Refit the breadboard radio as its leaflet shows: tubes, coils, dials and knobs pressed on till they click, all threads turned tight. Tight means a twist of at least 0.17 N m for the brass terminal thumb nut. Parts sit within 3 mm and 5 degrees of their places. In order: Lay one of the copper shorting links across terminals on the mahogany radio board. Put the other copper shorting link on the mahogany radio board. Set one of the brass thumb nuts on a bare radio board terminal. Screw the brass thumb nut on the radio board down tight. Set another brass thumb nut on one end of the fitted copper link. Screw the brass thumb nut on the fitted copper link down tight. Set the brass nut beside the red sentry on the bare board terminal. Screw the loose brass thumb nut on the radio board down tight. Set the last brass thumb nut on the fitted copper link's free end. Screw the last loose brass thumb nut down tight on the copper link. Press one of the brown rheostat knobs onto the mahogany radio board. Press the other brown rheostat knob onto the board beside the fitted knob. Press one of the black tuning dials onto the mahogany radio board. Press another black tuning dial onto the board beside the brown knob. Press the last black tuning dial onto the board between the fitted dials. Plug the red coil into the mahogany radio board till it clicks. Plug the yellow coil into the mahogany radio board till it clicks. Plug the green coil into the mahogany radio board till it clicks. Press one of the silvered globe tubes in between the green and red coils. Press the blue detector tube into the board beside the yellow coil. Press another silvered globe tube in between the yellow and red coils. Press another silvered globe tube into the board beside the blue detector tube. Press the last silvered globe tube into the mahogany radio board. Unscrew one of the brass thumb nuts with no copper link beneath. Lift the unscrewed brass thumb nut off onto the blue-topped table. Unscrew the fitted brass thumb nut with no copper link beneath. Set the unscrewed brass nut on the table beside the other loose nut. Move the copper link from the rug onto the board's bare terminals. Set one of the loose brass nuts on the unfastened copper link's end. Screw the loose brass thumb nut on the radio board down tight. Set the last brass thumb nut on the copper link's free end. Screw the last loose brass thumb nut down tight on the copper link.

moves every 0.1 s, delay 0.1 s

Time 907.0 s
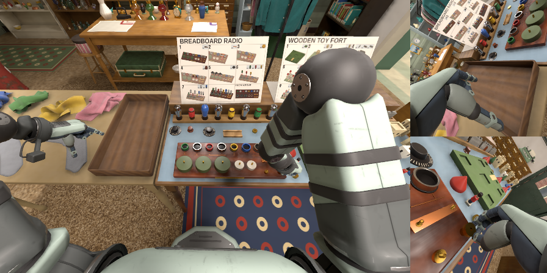C553 R579645316499600500598501520001t506535601i520553606m505544603r492536547e544531299 L405603321499600500449500414061t512511603i513411604m505464562r491466555e428512278

R497500505501493501500t506483503i500508499m501517502r500499506
R497500505501488500500t507481503i500509499m500515502r500500506
R499500503501481500500t508485502i500508500r500500504
R501501499501475500500t503493500i500503500
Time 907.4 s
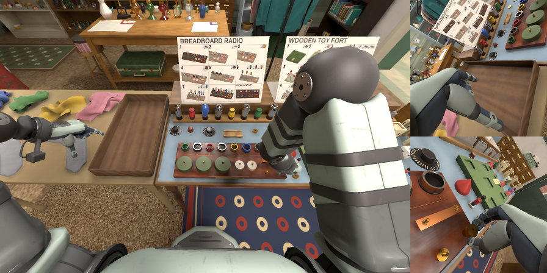C553 R578644317499600500596501529026t511521604i520560605m506559605r492535553e544531298 L405604321499600500449500414061t512511603i513411604m505464562r491466555e428512277

R502501498501472500500t500499500r500499501
R501501499500473500500t499502500i500499500
R501500500500483500500
hold
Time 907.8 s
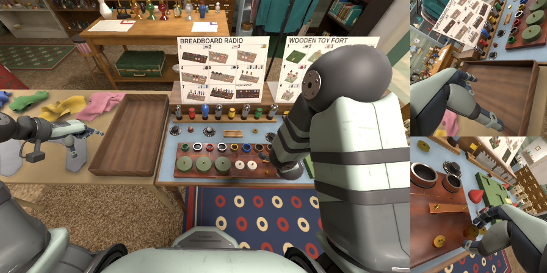C553 R578644317499600501578500563035t513515604i520563605m505562605r492534555e549530298 L405603321500600500449500414061t512511603i513411604m505464562r491466555e428511277

hold
R500501499
Rt500502500i500499500m500499500
Rt500505500i500495500m500495500
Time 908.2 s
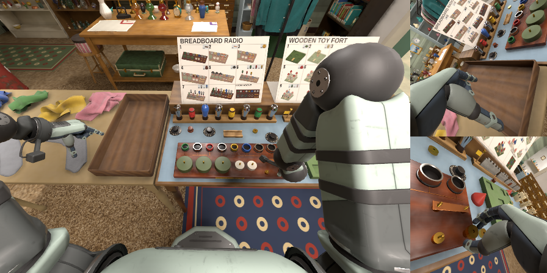C553 R578644317499600501574500567033t513516605i520562605m505562605r492534555e550530298 L405604321500600500449500414061t512511603i513411604m505464562r491466555e428512277

R500501499500501500500t500508500i500492500m500492500
Rt500510500i500490500m500490500
Rt500507498i500497499m500497499
Rt501515495i499493498m500495497r500500498
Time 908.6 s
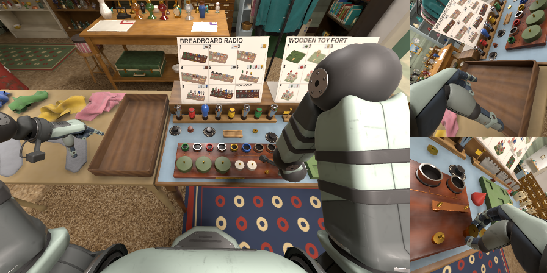C553 R578644317499600501575500566019t513523604i520556605m505555605r492534555e550530298 L405603321500600500449500414061t512511603i513411604m505464562r491466555e428512277

Rt503524490i498489496m499491495
Rt502518494i498491497m499493497r500500497
R501500500500501500500t503518494i498489497m500492498
Rm500493498r500500498
R500500500500503500500r500500498
R500501500500517500500r500500498
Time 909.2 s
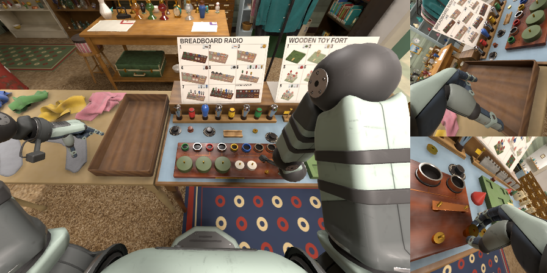C553 R578644317499600501575500566017t512525604i520556605m505553604r492534552e550530298 L405603321500600500449500414061t512511603i513411604m505464562r491466555e428512277

R499501500500532500500
R499501501500540500500t506522492i498488496m500492496r500500498
R499501500500539500500t507520493i498490496m500492496r500501498
R499500499500525500500t509521492i498489496m499489495
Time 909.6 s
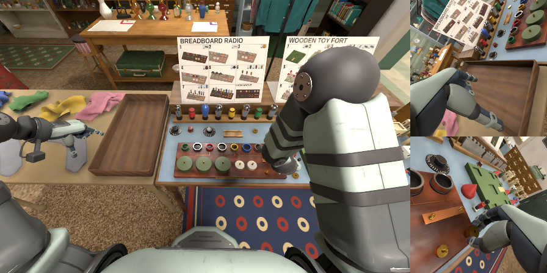C553 R578644317499600501595501532017t508525604i520554605m505555605r492534550e544531298 L405604321500600500449500414061t512511603i513411604m505464562r491466555e428512277

Rt510524491i498488496r500501499
R500501500500502500500t511525489i498486495m499488495r500501499
Rt512525489
R500500501501502500500i497485495r500501499
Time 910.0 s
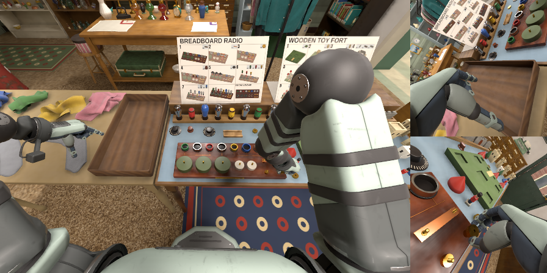C553 R578645317499600500599501511014t507527603i521555605m504553604r492535548e544532299 L405603321499600500449500414061t512511603i513411604m505464562r491466555e428511277

R500500502501515500500
R500501503500527501500
R500501502500521501500t514525489
R500500502501509500500
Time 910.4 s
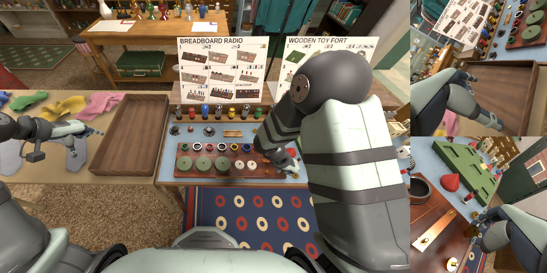C553 R578645317499600500600501491013t506528603i521555605m504552604r492536547e545533300 L405603321500600500449500414061t512511603i513411604m505464562r491466555e428512277

Rt517524489i497484494m501492497
hold
Rt513518493i498487496m500495498
R501500505501495501500t504506499i499496499m499498499
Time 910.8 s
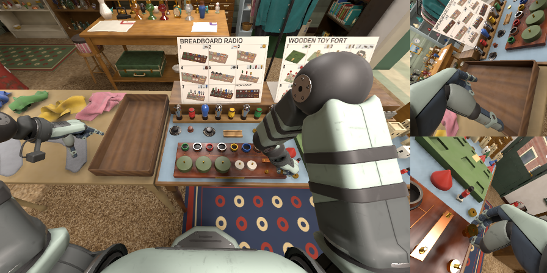C553 R578645317500600500598500482012t507528603i520555605m505550604r492536547e546533300 L405603321500600500449500414061t512511603i513411604m505464562r491466555e428512278

R501500505501492501500t499500500i500501500m499500500
R500500504501494500500t500499500m500501500
R500499504i500501500
R499492505t502500500m500501500
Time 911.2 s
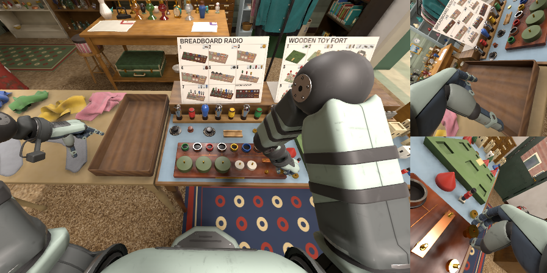C553 R578644317499600500599501489016t505526603i520557605m503552604r492536547e545533300 L405603321499600500449500414061t512511603i513411604m505464562r491466555e428512277

R499485509500498500500t502498500i500503500m500502499
R496486521500485500500t504492500i500506500m501505499r500499502
R493491532500469501500t504490501i500508500m501509500r500498505
R491494540500459500500t504492501i500505500m501508501r500498505
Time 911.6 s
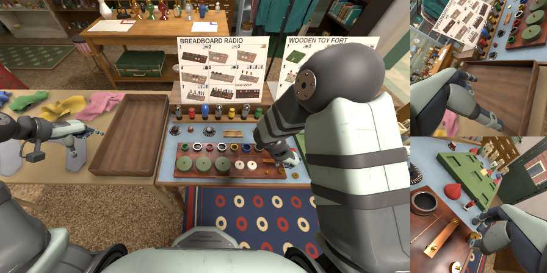C553 R576639326499600500599501511029t508519603i520563605m504559604r492535549e543529297 L405604321500600500449500414061t512511603i513411604m505464562r491466555e428512277

R491495544500456500500t504495501i500502500r500499505
R490497545500455500500m501502501r500500504
R491497545500454500500
R491498545501454500500
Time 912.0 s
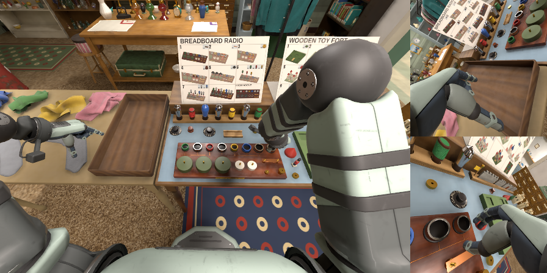C553 R572637343499600500578501563037t512515604i520565605m505564605r492534554e544528296 L405604321500600500449500414061t512511603i513411604m505464562r491466555e428511277

R490498546501454501500
R490499546500454501500
R491499546500454500500
R492500542501458500500
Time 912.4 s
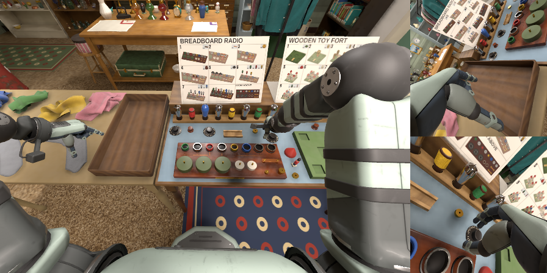C553 R568636363499600500522500597037t512514604i520565605m505564605r492534555e555530298 L405603321500600500449500414061t512511603i513411604m505464562r491466555e428511277

R493501535501465501500
R495507523500476501500
R497511512500486501500
R499509504500493501500
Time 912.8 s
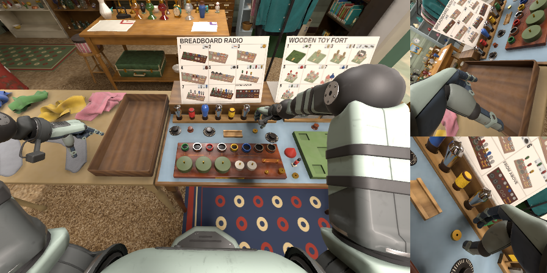C553 R565637376500600501479499598037t512514604i520565605m505564605r492534555e564539303 L405603321499600500449500414061t512511603i513411604m505464562r491466555e428511277

R500504500
R500501499501500500500
hold
hold
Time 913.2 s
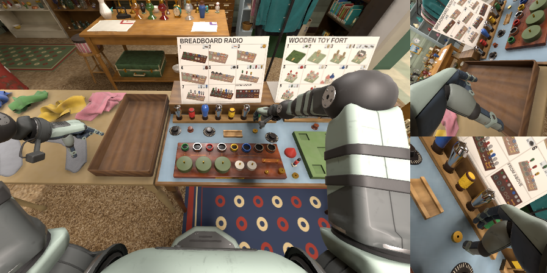C553 R565639376499600501475498597037t512514604i520565605m505564605r492534555e565542304 L405603321499600500449500414061t512511603i513411604m505464562r491466555e428511277

R501510499
R501519500499501500500
R501524500
R501523500
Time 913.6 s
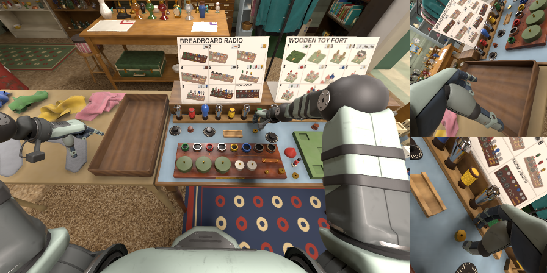C553 R565644377499600500476499597037t512514604i520565605m505564605r492534555e565545305 L405603321499600500449500414061t512511603i513411604m505464562r491466555e428511277

R501520499
R501516499
R500513499
R500510499
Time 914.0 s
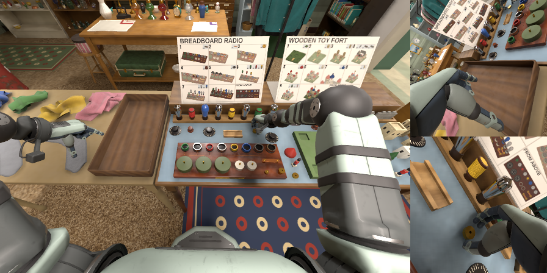C553 R566652377499600500476500597037t512514604i520565605m505564605r492534555e566551307 L405603321499600500449500414061t512511603i513411604m505464562r491466555e428511277

R500505499
R500502499
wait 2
R500501499500501501500t500504500i500496500m500496500
Rt500507500i500493500m500493500
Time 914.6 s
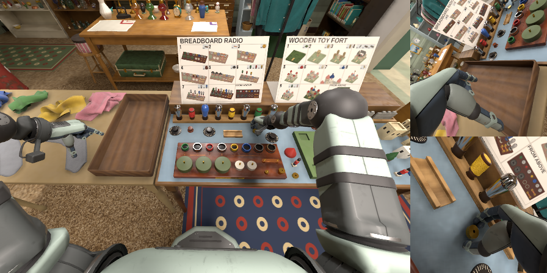C553 R566653377499600500476499597037t512514604i520565605m505564605r492534555e566554308 L405603321499600500449500414061t512511603i513411604m505464562r491466555e428511277

R501500499500501500500t500510500i500490500m500490500
Rt500510500i500489500m500492500
Rt501504499i499498499m500498499
Rt501508497i499496498m500497498r500500498
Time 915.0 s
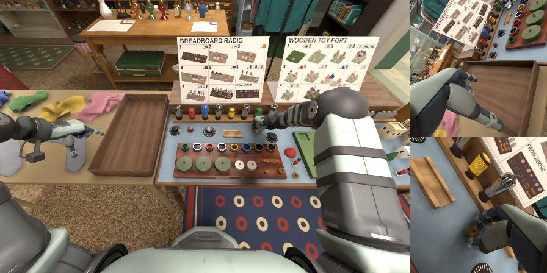C553 R566653377499600500477499597020t512523605i521556606m505555606r492534555e566553308 L405603321499600500449500414061t512511603i513411604m505464562r491466555e428511277

Rt502514495i498494497m500495497
Ri499493498r500500498
Ri499492498m500494498r500500498
R500498499t501507499i499494499m500497500r500500498
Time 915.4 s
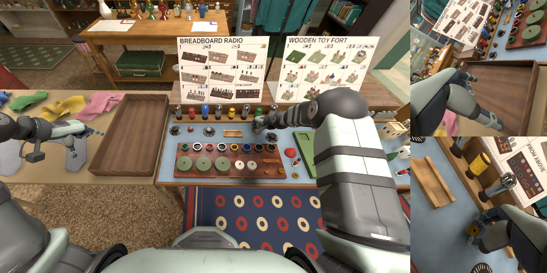C553 R566653377499600500477499597018t512525603i520556605m505554604r492534553e566553308 L405603321499600500449500414061t512511603i513411604m505464562r491466555e428511277

R500489497501497500500r500500498
R500479492501492500500m500497499r500500498
R500473478500485500500r500500498
R500473463500480500500
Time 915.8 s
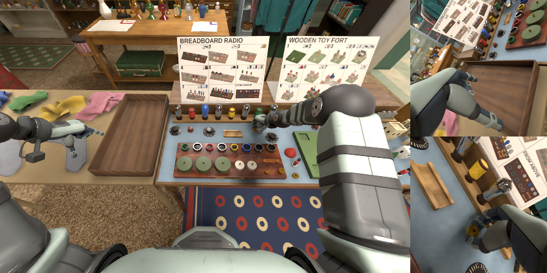C553 R565649375499600501472499596019t512524604i520556605m505554605r492534551e567549306 L405603321499600500449500414061t512511603i513411604m505464562r491466555e428511277

R500475452500477500500t501510498r500501498
R500479447500475500500t501511497m499496499
R499483445500474501500t501513496i499493498r500501498
R499487445500475501500m500495498
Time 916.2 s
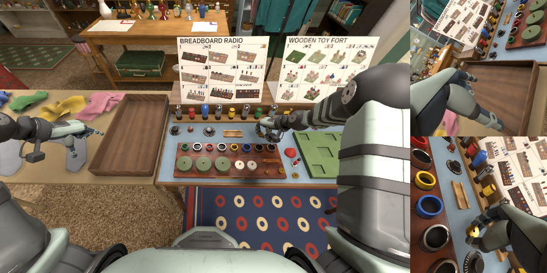C553 R565638357499600502443498582018t512524604i520556605m505554605r492535548e570536300 L405603321500600500449500414061t512511603i513411604m505464562r491466555e428511277

R499492447499476500500t502514496i499490498m500493498r500501499
R500498452499479500500
R500508467499484500500
R500515482500490501500
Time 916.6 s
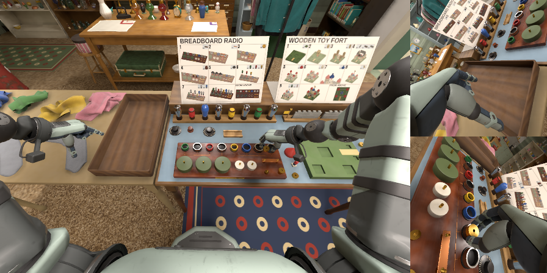C553 R564634336498600502419498559017t512525604i520555606m505553605r492536547e573530295 L405603321500600500449500414061t512511603i513411604m505464562r491466555e428511277

R500513492t502512496i499492497m500496498
R500506497499499500500t501510498i499493498m500497499
hold
hold
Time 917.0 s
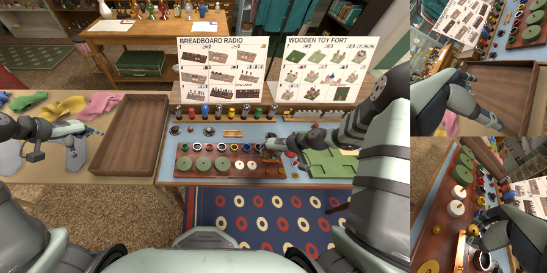C553 R564638331498600501414497552017t512524604i521555606m505553605r492536547e575532296 L405603321499600500449500414061t512511603i513411604m505464562r491466555e428512277

R500505499t502510497
R501509500500500499500
R501510500
R500508500
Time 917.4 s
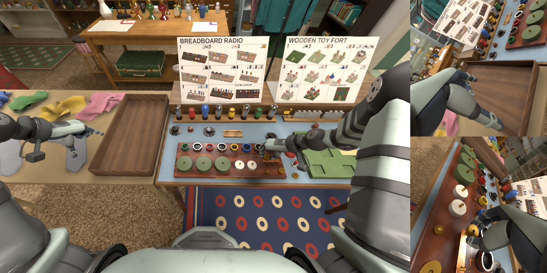C553 R564640331498600501414498552017t512524604i521555606m505553605r492536547e575534297 L405603321499600500449500414061t512511603i513411604m505464562r491466555e428512277

R500507499
R500506499
R500504499
R500502499
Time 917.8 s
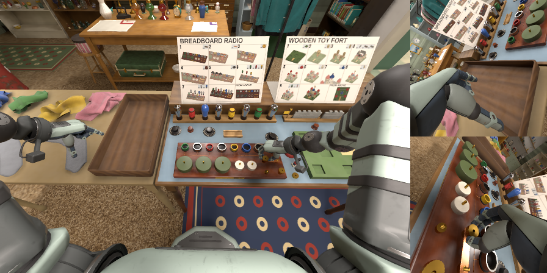C553 R564643331499600501414499552017t512524604i521555606m505553605r492536547e575536299 L405603321499600500449500414061t512511603i513411604m505464562r491466555e428511277

hold
hold
R500500499500523500500t502512497
R499499499500545500500i498493498e488484494
R499499498500554500500t503514496i498492497m500496498
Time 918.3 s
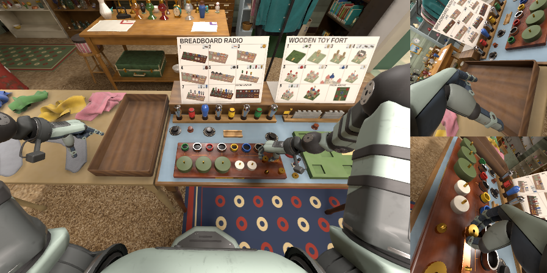C553 R564643331499600500422499562017t511524604i521555606m505553605r492536547e575535298 L405603321499600500449500414061t512511603i513411604m505464562r491466555e428511277

R499500498500554500500t504515495i498491497m500495498
R500500498500549500500t504517495m500494498e470486497
R499500498500543499500t505518494i498490497m500494497e476488495
R499500498500541499500e478492497
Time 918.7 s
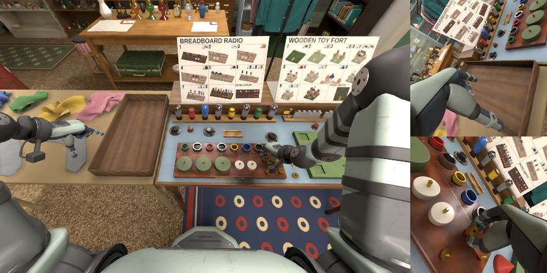C553 R565643331498600500485500599017t511525604i520555605m505553605r492536547e565529297 L405604321499600500449500414061t512511603i513411604m505464562r491466555e428512277

R499500498500540500500e476498501
R499500499501540500500e478504505
R499500499500543499500e476509506
R499500500500549499500
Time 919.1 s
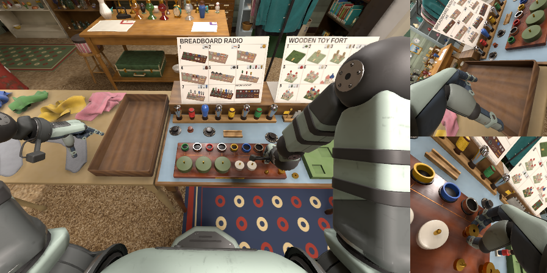C553 R564644330498600500541501591016t511525604i520555605m505553605r492536547e557528297 L405604321499600500449500414061t512511603i513411604m505464562r491466555e428512277

R499500500500554499500
R499500500500556499500
R499500500500557499500
R500500500500557499500
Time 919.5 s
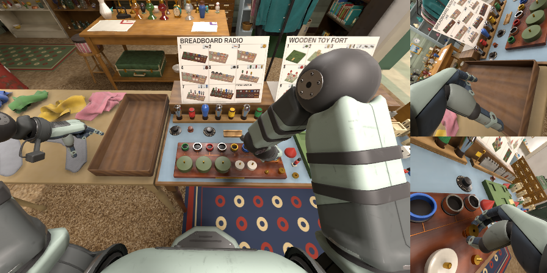C553 R564643330498600500592501539016t511525604i520555605m505553605r492536547e546533300 L405603321500600500449500414061t512511603i513411604m505464562r491466555e429511277

R500500500500557500500
R500500500500557500500
R500500500500556500500
R500500500500557500500
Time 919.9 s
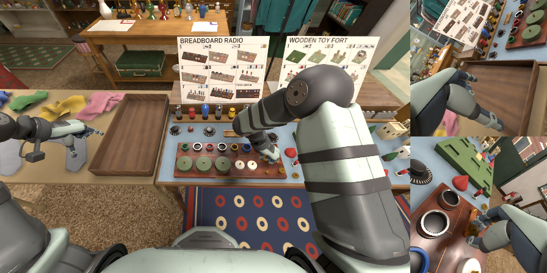C553 R564644330499600501592501460016t511525604i520555605m505553605r492536547e547541304 L405603321500600500449500414061t512511603i513411604m505464562r491466555e429511277

R500500500500556501500
R500500500500556501500
R501500499500546501500
R501500499499525501500
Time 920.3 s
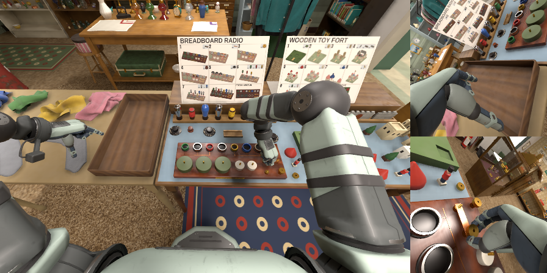C553 R564644331500600501534501406016t512525604i520555605m505553605r492536547e557551308 L405603321500600500449500414061t512511603i513411604m505464562r491466555e428511277

hold
R500500498500501500500
hold
hold
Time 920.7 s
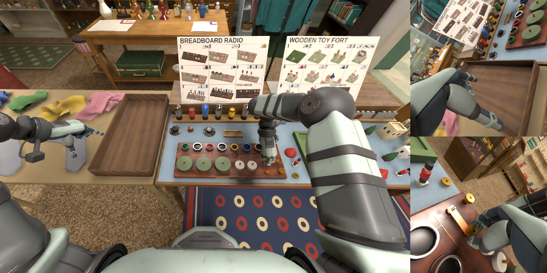C553 R564644331500600500513500401016t511525604i520555605m505553604r492536547e561553308 L405603321500600500449500414061t512511603i513411604m505464562r491466555e428511277

R501500499500499500500t502510497i499494498m500497499
R500500499500497500500t500501500i500499500m500499500
R500500498500493500500t500499500i500501500m500501500
R500500498500487501500
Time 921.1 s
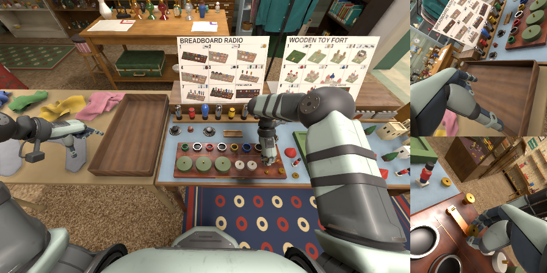C553 R564644331500600500514500401018t511524604i520556605m505553605r492536547e560553308 L405603321500600500449500414061t512511603i513411604m505464562r491466555e428511277

R500500499500472501500t500500499i500501500m500501500
R501500499500456500500i500501500m500501500
R501500498501448499500t500496500i500505500m500505500
R501500498501447500500t500493501i500506500m500508500r500499504e476473489
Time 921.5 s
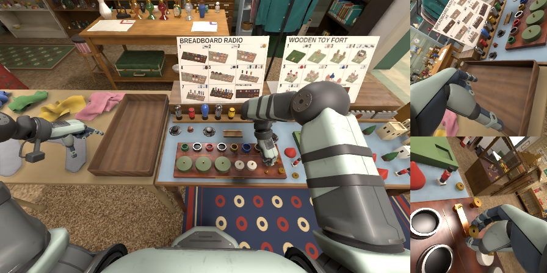C553 R564643331499600500551501414021t512522604i520557606m505555605r492536547e553549307 L405603321499600500449500414061t512511603i513411604m505464562r491466555e428511277

R501501499500447500500t501494501i500504500r500498505
R501501499500447500500t501497500r500498506
R501501499500447500500r500499504
R501500499500448500500r500500503
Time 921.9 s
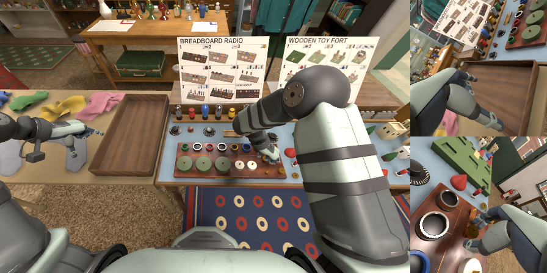C553 R564644330499600500597501476033t512516605i520562606m505562605r492534552e545539303 L405604321500600500449500414061t512511603i513411604m505464562r491466555e428511277

R501500500501447500500r500500502
R501500500501447500500
R501500500500447500500
R501501500500448500500
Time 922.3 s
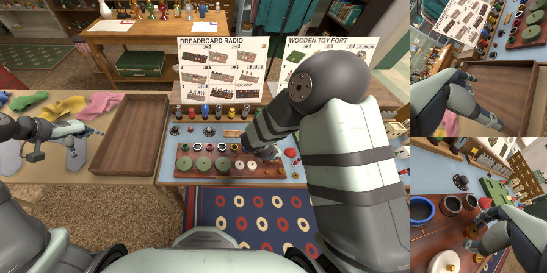C553 R564643330499600500586501550034t512516604i520562606m505563605r492534555e544532299 L405604321500600500449500414061t512511603i513411604m505464562r491466555e428512277

R501500501501454500500
R501500501501460500500e547492493
R501500500500464500500
R501501499500465500500
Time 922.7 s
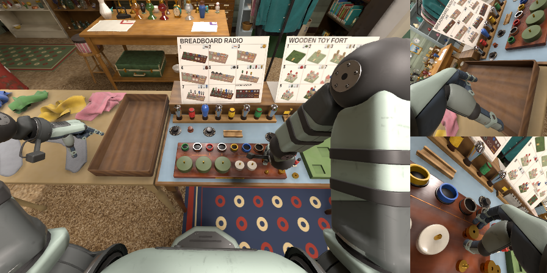C553 R564643331499600501536500593034t512516604i520562606m505563605r492534555e559527297 L405603321500600500449500414061t512511603i513411604m505464562r491466555e428512277

R501501500501464501500
R501501501500462501500
R500501501500457500500
R500500501500450500500
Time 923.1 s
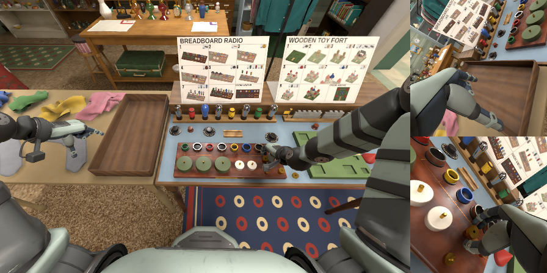C553 R564643331499600501485499599034t512516604i520562606m505563605r492534555e581529291 L405603321500600500449500414061t512511603i513411604m505464562r491466555e428511277

R500500500500447500500
R500501500500445500500
R499502500500446500500
R499501500500447500500
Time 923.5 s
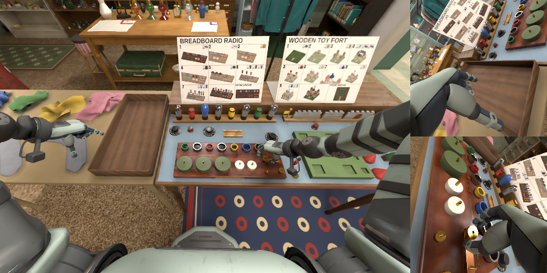C553 R564643332499600501422499563034t512516604i520562606m505563605r492534555e589534290 L405603321499600500449500414061t512511603i513411604m505464562r491466555e428512277

R499501499500447500500
R499501498500446500500
R499501498500447500500
R499501498500447499500
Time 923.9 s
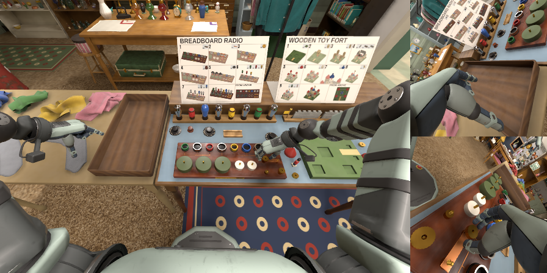C553 R564643332499600502401499490034t512516604i520562606m505563605r492534555e584541298 L405603321499600500449500414061t512511603i513411604m505464562r491466555e428511277

R499501498499448499500
R499501498499447499500
R500501498500447500500
R500501498500451500500
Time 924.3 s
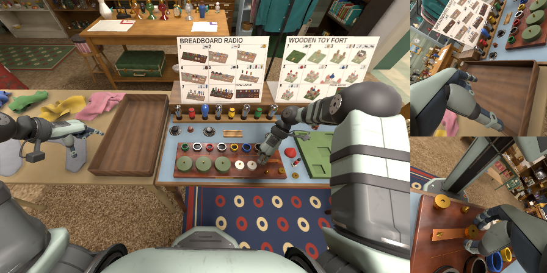C553 R564643331499600501437500423034t512516604i520562606m505563605r492534555e570548306 L405603321499600500449500414061t512511603i513411604m505464562r491466555e428511277

R499500498499469500500
R500500499500489499500
hold
R501501499500500500500
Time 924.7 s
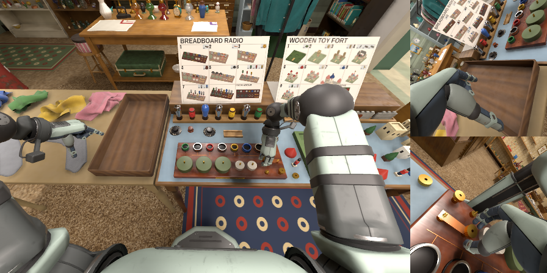C553 R564643331499600501479500402034t512516604i520562606m505563605r492534555e558551308 L405604321500600500449500414061t512511603i513411604m505464562r491466555e429511277

hold
hold
R501501499500501500500t500501500i500497499m500499500
R501501499500502500500t500505500i500494499m500495500
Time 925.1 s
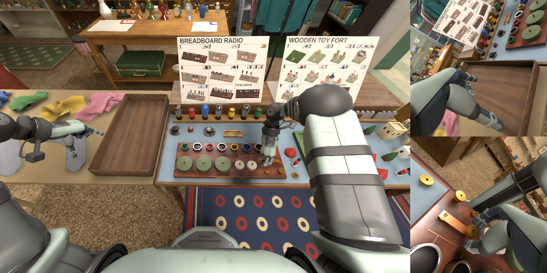C553 R564643331499600501479500402034t512516604i520562606m505563605r492534555e558551308 L405603321500600500449500414061t512511603i513411604m505464562r491466555e428511277

Rt500508500i500491500m500492500
Rt500510500i500491500m501490500
Rt500502500i499500500m501500500
Rt501506498i499498499m500500499r500500499
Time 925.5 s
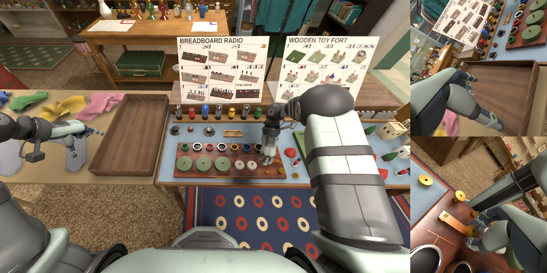C553 R564644331499600501478500403020t512522605i520555606m505554605r492534555e558551308 L405603321500600500449500414061t512511603i513411604m505464562r491466555e428511277

Rt501513496i499495498m499497498r500500497
R501500499500504500500t502515495i499493498m499495498
R501500499500523500500t501514496i499491497m500494498
R501500499501542500500t501510497i499492498m500497499r500500498
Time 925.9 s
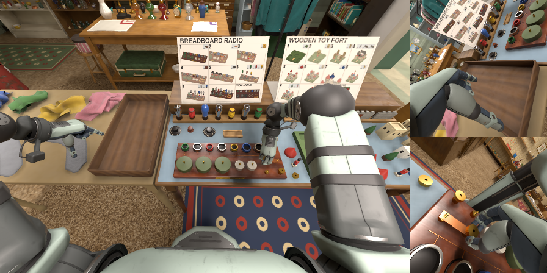C553 R564644331499600501476500403018t512524604i520556605m505554604r492534553e559551308 L405603321500600500449500414061t512511603i513411604m505464562r491466555e428511277

R501500499501552501500t502512497i499492498m500497499r500500498
R501500499500554501500t503510498i499493499r500500498
R500500499500555501500t504512497i499492498m500496499r500500498
R500500499500554500500t505514496r500500498
